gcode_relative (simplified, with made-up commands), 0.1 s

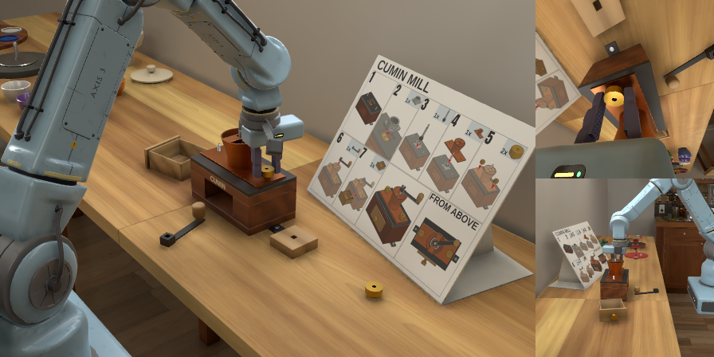R 536 127 114, 1 1 -100, -99 17 0, 26. Base. Camera -148 -772 672, 55 70 -45, 79 -61 1

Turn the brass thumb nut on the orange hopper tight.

G91 G1 X1.6 Y3.0 Z0.0 A0.1 B0.1 C-12.6 S0.0
